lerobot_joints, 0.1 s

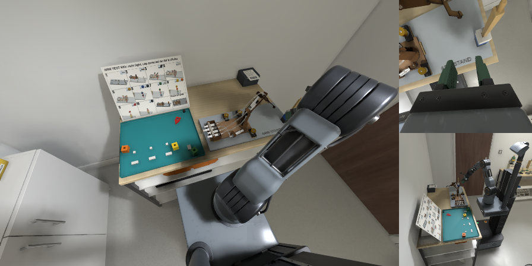R joints 69 24 107 48 39 -93, 319 -431 150, 54 -12 -83, -19 -98 1, 40. Torso joints 466. Base. Camera 8 145 682, 54 -17 -82, -30 -95 0
{"j1.pos": 69.0, "j2.pos": 24.1, "j3.pos": 107.1, "j4.pos": 47.6, "j5.pos": 39.1, "j6.pos": -93.5, "grip.pos": 43, "t1.pos": 466.1, "forward.pos": 0.0, "left.pos": 0.0, "turn_left.pos": 0.0}

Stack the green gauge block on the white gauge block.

{"j1.pos": 63.9, "j2.pos": 11.5, "j3.pos": 119.1, "j4.pos": 47.9, "j5.pos": 31.7, "j6.pos": -81.6, "grip.pos": 36, "t1.pos": 466.0, "forward.pos": 0.0, "left.pos": 0.0, "turn_left.pos": 0.0}
